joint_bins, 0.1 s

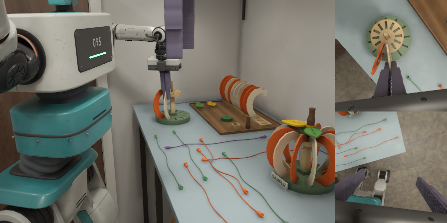R joints 152 34 -123 93 -42 97 -133, 396 -191 404, 0 0 -100, 0 -100 0, 128. L joints 84 120 -85 135 -95 88 100, 217 490 128, 3 11 -99, 99 -10 1, 3. Torso joints 355. Base. Camera 487 -731 459, -20 93 -30, 98 21 -2

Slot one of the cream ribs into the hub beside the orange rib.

128 128 128 128 128 128 128 255 127 128 127 128 127 126 128 1 128 128 128 128
